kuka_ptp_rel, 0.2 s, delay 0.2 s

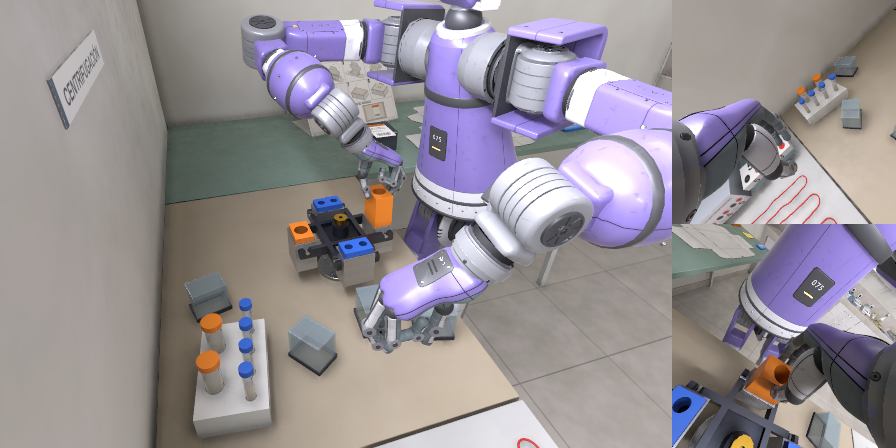R joints 105 26 -108 123 123 -63 -83, 199 -9 190, 0 3 -100, -97 25 1, 35, tips 16 21 124, 24 71 125, 6 72 125, -10 42 56. L joints 98 80 -88 97 99 -54 -16, 467 370 252, 0 0 -100, -86 50 0, 33, tips 15 -22 124, 24 -70 125, 6 -71 125, -10 -41 66. Torso joints 526. Base. Camera 733 610 657, -46 -68 -56, -83 56 0

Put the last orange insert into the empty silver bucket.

R: PTP_REL {A1 -2.39, A2 -0.39, A3 -1.47, A4 -1.24, A5 -2.51, A6 0.95, A7 -0.75}
R: GRIP(20.2)
L: PTP_REL {A1 -0.01, A2 -0.03, A3 0.00, A4 -0.08, A5 0.04, A6 0.00, A7 -0.06}
L: GRIP(33.4)
